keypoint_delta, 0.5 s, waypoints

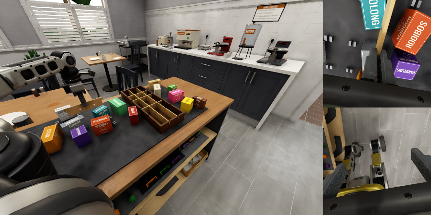R 291 205 13, 0 100 0, 81 0 -58, 110. L -387 319 480, 0 100 0, 65 0 -76, 4. Base. Head 35 35. Camera 471, 0 58 81, 100 0 0

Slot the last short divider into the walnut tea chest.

R500500500 L689501533500500506506500499 B500500500
